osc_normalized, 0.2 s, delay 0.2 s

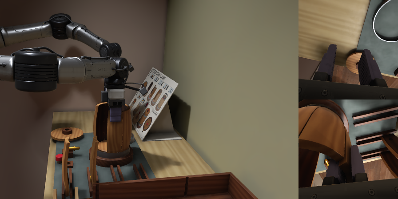R 588 -229 193, 1 -14 -99, 2 -99 14, 13. L 605 121 211, 0 14 -99, 0 -99 -14, 40. Base. Camera 446 -1243 548, 24 93 -27, 97 -23 6

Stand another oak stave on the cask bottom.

[0.002, -0.003, -0.002, 0.000, 0.000, 0.000, 1.00, 0.000, 0.000, 0.000, 0.000, 0.000, 0.000, 0.16, 0.000, 0.000, 0.000]
